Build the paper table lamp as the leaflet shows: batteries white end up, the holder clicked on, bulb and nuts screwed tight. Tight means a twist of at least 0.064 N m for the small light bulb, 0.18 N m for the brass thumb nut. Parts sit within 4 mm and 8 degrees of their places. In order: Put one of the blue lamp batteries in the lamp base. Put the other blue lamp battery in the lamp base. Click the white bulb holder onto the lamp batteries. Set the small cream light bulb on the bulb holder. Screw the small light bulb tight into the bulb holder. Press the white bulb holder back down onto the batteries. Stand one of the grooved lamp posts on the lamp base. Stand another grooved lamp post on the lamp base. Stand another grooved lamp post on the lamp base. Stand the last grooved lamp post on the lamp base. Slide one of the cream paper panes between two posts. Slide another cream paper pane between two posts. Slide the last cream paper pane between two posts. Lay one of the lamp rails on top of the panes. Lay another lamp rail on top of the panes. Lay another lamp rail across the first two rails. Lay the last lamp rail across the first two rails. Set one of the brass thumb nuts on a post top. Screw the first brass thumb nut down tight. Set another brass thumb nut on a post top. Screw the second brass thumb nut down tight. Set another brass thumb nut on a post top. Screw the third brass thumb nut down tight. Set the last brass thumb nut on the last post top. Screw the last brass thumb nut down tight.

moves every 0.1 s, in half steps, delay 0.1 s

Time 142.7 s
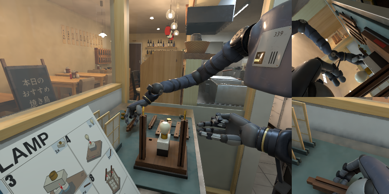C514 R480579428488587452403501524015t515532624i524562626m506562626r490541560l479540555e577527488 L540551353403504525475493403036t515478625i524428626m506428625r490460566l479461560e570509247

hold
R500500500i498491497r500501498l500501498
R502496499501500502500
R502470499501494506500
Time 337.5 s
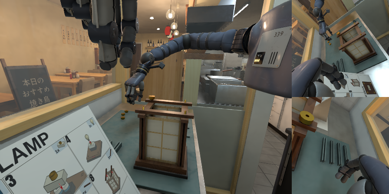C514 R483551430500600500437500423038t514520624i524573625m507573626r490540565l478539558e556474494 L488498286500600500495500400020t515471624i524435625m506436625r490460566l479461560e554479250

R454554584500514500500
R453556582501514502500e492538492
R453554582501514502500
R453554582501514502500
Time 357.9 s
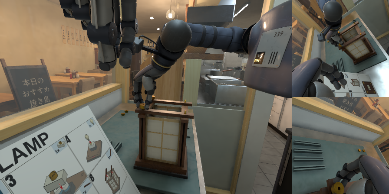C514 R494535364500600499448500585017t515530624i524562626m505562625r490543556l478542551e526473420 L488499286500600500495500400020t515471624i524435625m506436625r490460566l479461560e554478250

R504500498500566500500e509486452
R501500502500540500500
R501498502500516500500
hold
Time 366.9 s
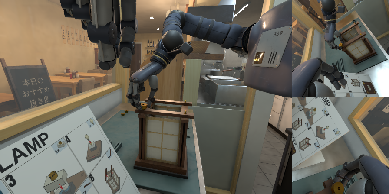C514 R495535364501600499405500468018t515529624i524562625m506563625r490543556l478542551e531454448 L488498287500600500495500400020t515471624i524435625m506436625r490460566l479461560e554478250

R500498500503606501500t502514496m500493497e488506409
R500500500502606499500t502515496i498493498m499492497
R500498500500604500500e486552425
R502498499500604500500t503514496e483598437
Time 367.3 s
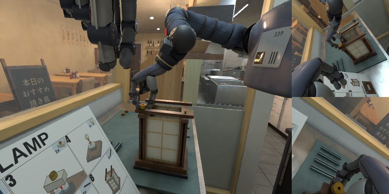C514 R494535364500600500411500546018t514530624i524562625m506563625r490543556l478542551e528457430 L488499286500600500495500400020t515471624i524435625m506436625r490460566l479461560e554479250

R503500501501606497500e490608439
R503500501501606497500
R504500500501592497500e509520441
R504500500502570499500e510490454
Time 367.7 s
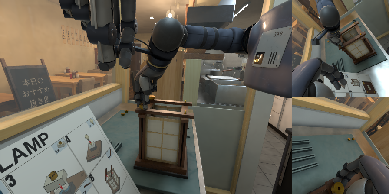C514 R494535364500600500470500595018t515530624i523562625m506563625r490543556l478542551e526476417 L488499286500600500495500400020t515471624i524435625m506436625r490460566l479461560e554479250

R503498501500544500500
Rt502512497i499494499m500494498e502494490
Rt501510498i500495499m500495498
hold
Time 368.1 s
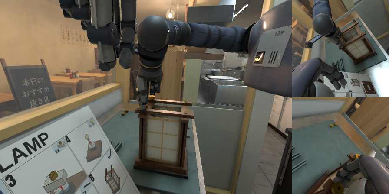C514 R495535364500600500496500600018t515529624i523562626m506563625r490543556l478542551e528474410 L488499286500600500495500400020t515471624i524435625m506436625r490460566l479461560e554478250

R502500499
hold
Rt501507498i499497499m500496499
Rt500502500i500499500m500499500
Rt500499500i500501500m500501500
Rt500498500i500502500m500502500
Rt500497500i500503500m500503500
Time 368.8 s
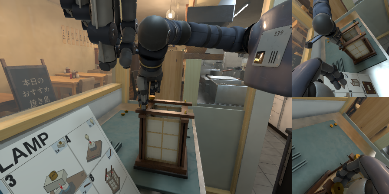C514 R495535364500600500496500600021t515528625i524563626m506564626r490543556l478542551e528474410 L488499286500600500495500400020t515471624i524435625m506436625r490460566l479461560e554478250

Rt500496500i500505500m500504500
Ri500506500m500504500r500498503l500499501
Rt500499500r500498506l501498505
Rr500499504l500498504
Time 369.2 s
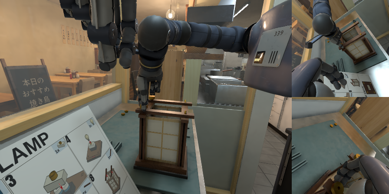C514 R495535364500600500496500600030t515524625i524569626m506568626r490541558l478541552e528474410 L488499286500600500495500400020t515471624i524435625m506436625r490460566l479461560e554478250

Ri500500499r500500503l500500504
R500500500500498500500r500500502l500499504
R500500500500484500500l501499504
R501500502500464500500r500500502
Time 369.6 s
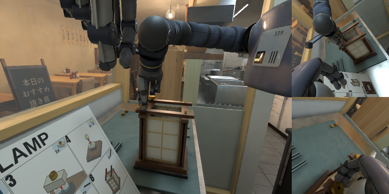C514 R495535364500600500494500600030t515524625i524569625m506569626r490541562l478539557e528474410 L488499286500600500495500400020t515471624i524435625m506436625r490460566l479461560e554478250

R501498502500434500500r500500502e492496541
R501498502500410500500r500500502e489508560
R501500502500402500500r500500502e491506574
R501500502500400500500
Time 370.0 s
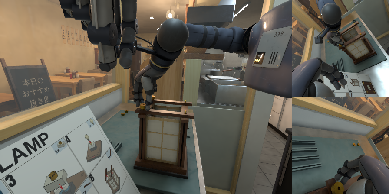C514 R495535364500600500442500582030t515524625i524569625m506569626r490541565l479539559e526474419 L488499286500600500495500400020t515471624i524435625m506436625r490460566l479461560e554479250

R500500500500400500500
R500500500500400500500e504498588
R500498500500400500500
R501498502497400499500
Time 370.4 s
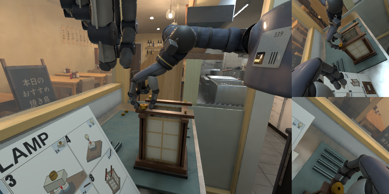C514 R495535364500600501402500518030t515524625i524569625m506569626r490541566l479539559e526472437 L488499286500600500495500400020t515471624i524435625m506436625r490460566l479461560e554479250

R501498502497400499500e519502588
R499500503498402501500
R498500501498410501500e518498555
R497500499497420499500
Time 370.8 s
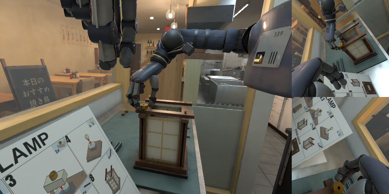C514 R495535365500600501416500445030t515524625i524569625m506569626r490541566l479539559e530473455 L488499287500600500495500400020t515471624i524435625m506436625r490460566l479461560e554479250

R497498499499426498500
R498500501499428498500
R498500501497430499500
R498500501497428499500e498560495
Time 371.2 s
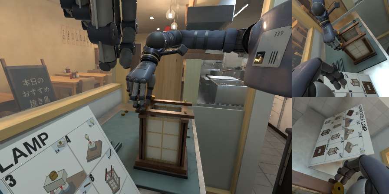C514 R495535364500600501459501409030t515524625i524569625m506569626r490541566l479539559e532474460 L488499286500600500495500400020t515471624i524435625m506436625r490460566l479461560e554478250

R498500501500424500500e494584476
R498502501500418500500
R500502500500408500500
R499498498500402500500
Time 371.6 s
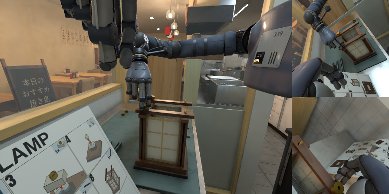C514 R495535365500600500518500402030t515524625i524569625m506569626r490541566l479539559e530488456 L488499287500600500495500400020t515471624i524435625m506436625r490460566l479461560e554479250

R501500497500400500500
R501500497501398502500e482478390
R502500499501398502500e488466385
R500498500503398501500e502460381
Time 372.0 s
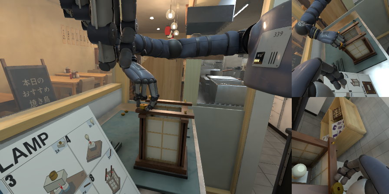C514 R495535364500600499582499442030t515524625i524569625m506569626r490541566l479539559e526488435 L488499286500600500495500400020t515471624i524435625m506436625r490460566l479461560e554479250

R500500500503398501500
R498498501502402504500e516472392
R500500500503416503500e519460415
R499498503503436503500e518458437 Le500502500
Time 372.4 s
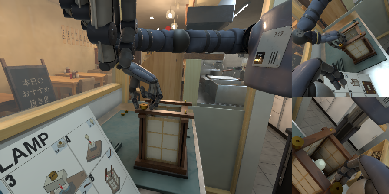C514 R495535364501600498599499513030t515524625i524569625m506569626r490541566l479539559e528482411 L488499286500600500495500400020t515471624i524435625m506436625r490460566l479461560e554478250

R497496503503466503500
R497498503501490502500
R499502503500498500500
hold
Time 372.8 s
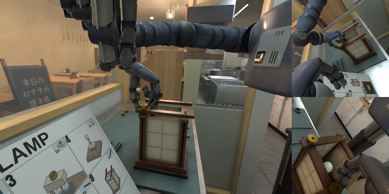C514 R495535364500600499594500534030t515524625i524569625m506569626r490541566l479539559e530477403 L488499286500600500495500400020t515471624i524435625m506436625r490460566l479461560e554479250

R500500500
hold
Rt500506499i499496500m500494499
hold
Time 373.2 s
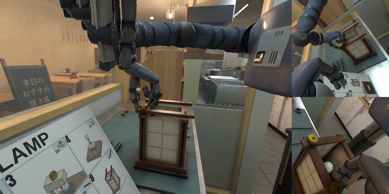C514 R495535364500600500594500535030t515524625i524569625m506569626r490541566l479539559e530477402 L488499286500600500495500400020t515471624i524435625m506436625r490460566l479461560e554479250

Rt500506500m500494500
Rt500499500i500496500m500495500
Rm500495500
Ri500496501m500501500
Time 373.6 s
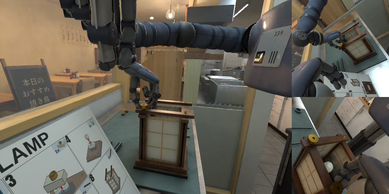C514 R495535364500600500594500534020t515528624i523564625m506562626r490541566l479539559e530477402 L488499286500600500495500400020t515471624i524435625m506436625r490460566l479461560e554479250

Rt500504499i500501500m500499499
Rt501509498i500499499m500497498r500500499l500501499
R500500500500504500500t501509498i500498498m500495498r500500497l501500497
R500500500500516500500i499496499l501500497
R501500502500532500500t501509498i499495499m500495498r500500497l501501497
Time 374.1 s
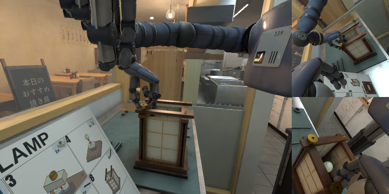C514 R495535364500600500595500532018t515529624i524564625m506561625r490541564l479539557e530477403 L488499286500600500495500400020t515471624i524435625m506436625r490460566l479461560e554479250

R501500502500552500500r500500497l501500498e486514548
R501500502500570500500m500495498l500500498 Le501498497
R498500501500586500500t501511498r500500497l500500498
R498500501500598500500t502512497m500494498l500500498
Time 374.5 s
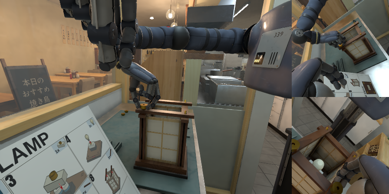C514 R495535364500600500599500488018t515529624i523563625m506561625r490541561l479539555e527479412 L488498286500600500495500400020t515471624i524435625m506436625r490460566l479461560e554479250

R501500502498604501500t502513496i499494498r500501497l500501498
R503500501498606501500m500493497l500501498
R501500502497604499500r500501498e512484615 Le499500498
R500498500497602499500r500501498l500501499
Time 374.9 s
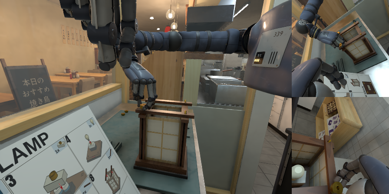C514 R495535364500600501561501421017t515530624i523563625m507561625r490541557l478541552e526479438 L488499286500600500495500400020t515471624i524435625m506436625r490460566l479461560e554478250

R502498499498598501500
R502500499498592501500e520440555
R502498499498580501500
R502498499498566501500
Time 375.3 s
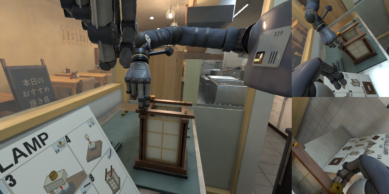C514 R495535364500600500494500400017t515530624i523563625m507560625r490542556l478541551e530470455 L488499287500600500495500400020t515471624i524435625m506436625r490460566l479461560e554478250

R501500497500558500500e514410478
R499500498500556500500
R500498500500552500500
R502498499500546500500e518430448
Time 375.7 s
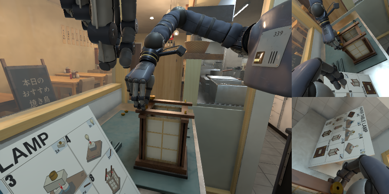C514 R495535364500600500452500412017t515529624i523563625m507560625r490542556l478541551e533450451 L488499287500600500495500400020t515471624i524435625m506436625r490460566l479461560e554478250

R502500499502544499500e509470472
R500500500499546498500e497506497
R498500501500558500500e484540514
R498500501500580500500t503514497i499496499r499501500e473570512
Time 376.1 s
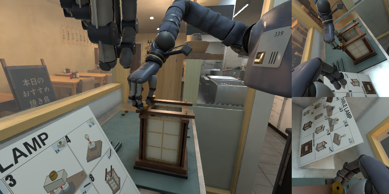C514 R495535364500600500425500434017t515529624i523563625m507560625r490542556l478541551e535442444 L488499286500600500495500400020t515471624i524435625m506436625r490460566l479461560e554478250

R498500501500598500500
R497500499500604500500
R500500496502604499500
R501500497502606499500
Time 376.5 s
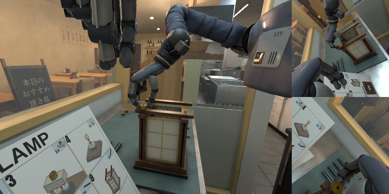C514 R495535364500600499400500500017t515530624i523563625m507560625r490543556l478541551e531451439 L488498287500600500495500400020t515471624i524435625m506436625r490460566l479461560e554478250

R500500500502606499500e484552424
R500500500502606499500e480590441
R501500502502606499500e484616448
R503500503501606497500e494600442
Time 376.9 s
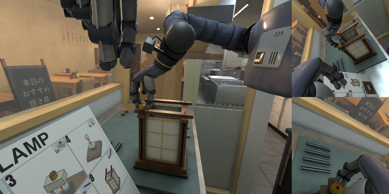C514 R494535364499600499430500572017t515530624i523564625m507561625r490543556l478541551e527462424 L488499286500600500495500400020t515471624i524435625m506436625r490460566l479461560e554479250

R505500502501596497500
R505500502501576497500e508510448
R503500501502550499500
R501500502500522500500e503492481
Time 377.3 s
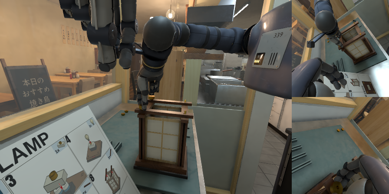C514 R495535364500600500487500599017t516530624i523564625m507561625r490543556l478541551e527475412 L488499286500600500495500400020t515471624i524435625m506436625r490460566l479461560e554479250

R501500502
hold
hold
hold
Rt501510497i500495499m499494498
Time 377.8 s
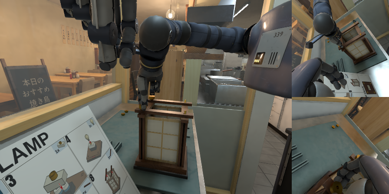C514 R495535364500600500492500600017t516530624i523564625m507561625r490543556l478541551e528474410 L488499286500600500495500400020t515471624i524435625m506436625r490460566l479461560e554479250

Rt500504499i500498499m500498499
Rt500499500i500501500m500501500
Rt500498500i499502500m500502500
Rt500497500i500503500m500503500
Rt500496500i500504500m500504500
Rm500506500r500499504l500499503
hold
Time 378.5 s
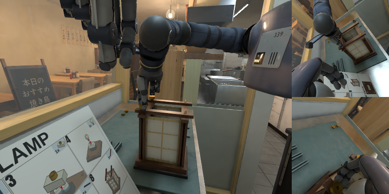C514 R495535364500600500492500600025t515526624i523567625m507564625r490543556l478541551e528474411 L488499286500600500495500400020t515471624i524435625m506436625r490460566l479461560e554479250

Rr501497504l501498504
Rr500499505l501499504
Rr500499505l501499504
R501500502500486500500r500501503l500500504
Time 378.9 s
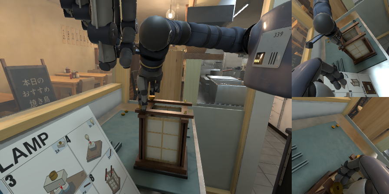C514 R495535364500600500492500600030t515525624i523569625m506569625r490540562l479539556e528474411 L488499286500600500495500400020t515471624i524435625m506436625r490460566l479461560e554479250

R501500502500468500500r500500502l500500502
R501500502500438500500e492500541
R500500500500408500500e489506560
R500500500500396500500r500500501e491500574
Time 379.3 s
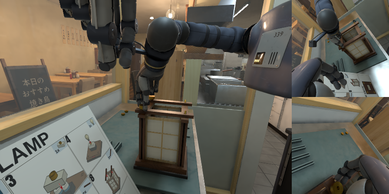C514 R495535364500600500466500594030t515524624i523569625m506569625r490540565l478539559e527473415 L488499286500600500495500400020t515471624i524435625m506436625r490460566l479461560e554479250

R501498502500392500500
R501498502500392500500
R501500502500392500500e507484595
R500500500498392501500
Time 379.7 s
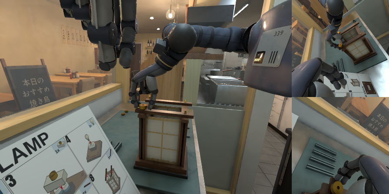C514 R495535364500600501408500540030t515524624i523569625m506569625r490540566l478539559e526472433 L488499286500600500495500400020t515471624i524435625m506436625r490460566l479461560e554478250

R500500500497394499500e518496595
R501500502499398498500
R501498502499402498500e520496564
R500500500497412499500
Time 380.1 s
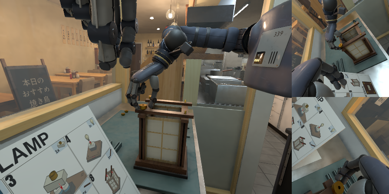C514 R495535364500600501408501461030t515524624i523569625m506569625r490540566l478539559e529470453 L488499286500600500495500400020t515471624i524435625m506436625r490460566l479461560e554478250

R498500501497424499500
R498500501497430499500
R496498500497432499500
R496500502500432500500
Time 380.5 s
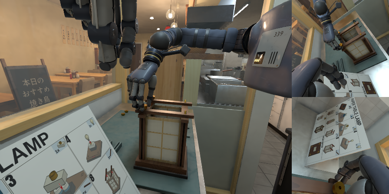C514 R495535364500600501448501414030t515524624i523569625m506569625r490540566l478539559e532471460 L488499286500600500495500400020t515471624i524435625m506436625r490460566l479461560e554479250

R498500501500432500500
R500500500500428500500
R500500500500418500500
R500500500500408500500
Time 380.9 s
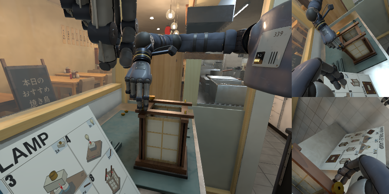C514 R495535365500600501498501400030t515524624i523569625m506569625r490540566l478539559e530480457 L488499286500600500495500400020t515471624i524435625m506436625r490460566l479461560e554479250

R499500498500398500500
R499500498500392500500e482504392
R501502497500392500500
R502500499501392502500
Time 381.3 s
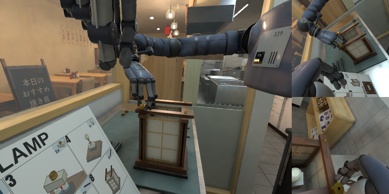C514 R495535365500600500567500426030t515524624i523569625m506569625r490540566l478539559e526486439 L488499286500600500495500400020t515471624i524435625m506436625r490460566l479461560e554478250

R502500499503390501500
R500498500503394503500e515476377
R500498500503410503500e516460403
R499498503503430503500e516454432 Le497506499
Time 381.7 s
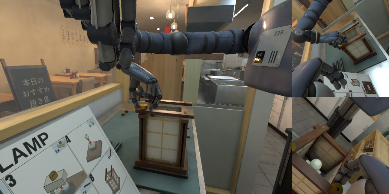C514 R495535364501600498600499499030t515524624i523569625m506569625r490540566l478539559e527483412 L488499286500600500495500400020t515471624i524435625m506436625r490460566l479461560e554478250

R497498503503462501500
R499498503501488502500
hold
hold
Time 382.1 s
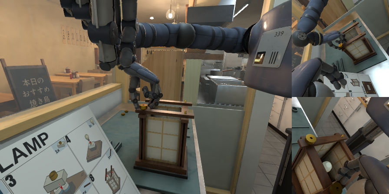C514 R495535364500600500595500531030t515524624i523569625m506569625r490540566l478539559e530478403 L488499286500600500495500400020t515471624i524435625m506436625r490460566l479461560e554479250

Rt500504500i500496500m500496500
Rt500505500i500495500m500495500
Rt499505500i500495500m500495500
Rt499505500i500495500m500495500
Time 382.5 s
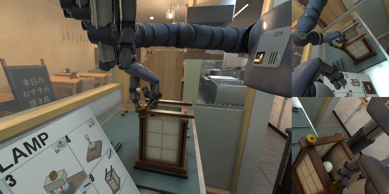C514 R495535364500600500595500531024t516527625i523566625m506566625r490540566l478539559e529477404 L488499286500600500495500400020t515471624i524435625m506436625r490460566l479461560e554479250

Rt500499500i500495500m500495500
Rt500503499i500499499m500499499
Rt501510497i500498499m500498498r500500498l501500499
Rt501516496i499496499m500496498r500500497l501500497
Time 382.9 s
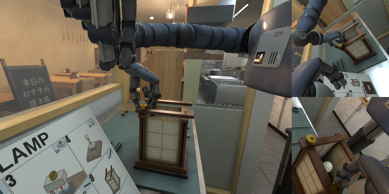C514 R495535364500600500595500531020t515527625i524563625m507563625r490540566l478539559e529477404 L488499286500600500495500400020t515471624i524435625m506436625r490460566l479461560e554479250

R500500500500502500500t501515496i499494499m499494498
R500500500500516500500t501514496i499493498m499493498r500500497l501500497
R500500500500532500500i499492497r500500497
R501500502500550500500l500500498
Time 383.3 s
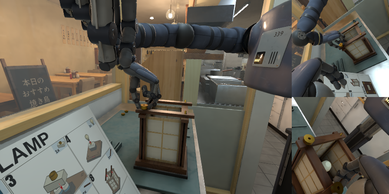C514 R495535364500600500597500523017t515531624i524563625m506563625r490540562l479539556e529478404 L488499286500600500495500400020t515471624i524435625m506436625r490460566l479461560e554479250

R500500500500568500500r500500497l500500498
R500500500499586498500e484514592
R500500500498598501500i498493498r500501497l500501498
R501500502498604501500
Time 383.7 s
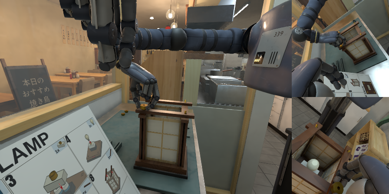C514 R495535364500600501594500467017t515531624i524563625m506562625r490540559l479539554e526479418 L488499286500600500495500400020t515471624i524435625m506436625r490460566l479461560e554479250

R501498502498604501500
R500498500497604499500r500501498l500501499e514486614
R499500498497604499500
R500500500500598500500
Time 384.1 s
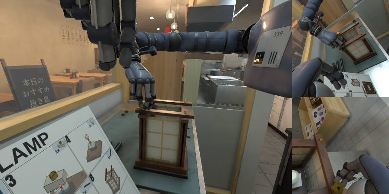C514 R495535364500600501542501409017t515530624i524563625m506562625r490541557l478541552e527479444 L488499287500600500495500400020t515471624i524435625m506436625r490460566l479461560e554479250

R502498499500590500500r499501499l500501499e519442553
R502500499498578501500
R500500500498566501500e514424507
R499498498500558500500
